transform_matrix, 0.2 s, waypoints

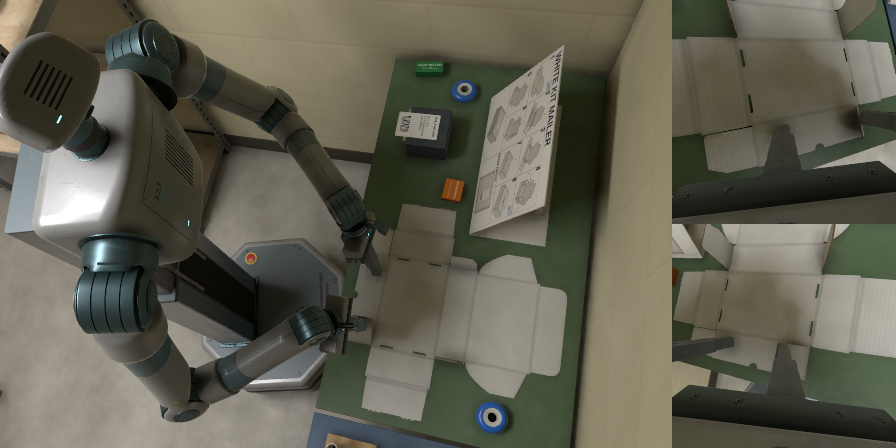R 399 -188 58, 30 18 -94, -22 -94 -25, 0. L 439 -44 17, 16 -36 -92, -28 -91 31, 0. Camera 573 -473 1483, -15 36 -92, 98 -3 -17
right matrix: 0.929 -0.215 0.302 0.399 -0.277 -0.944 0.179 -0.188 0.247 -0.250 -0.936 0.058; gripper: 0.000
left matrix: 0.945 -0.284 0.163 0.439 -0.211 -0.909 -0.360 -0.044 0.251 0.306 -0.919 0.017; gripper: 0.000

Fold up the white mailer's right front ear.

right matrix: 0.928 -0.215 0.303 0.401 -0.276 -0.945 0.174 -0.176 0.249 -0.245 -0.937 0.033
left matrix: 0.945 -0.284 0.164 0.438 -0.212 -0.911 -0.353 -0.044 0.249 0.299 -0.921 0.010
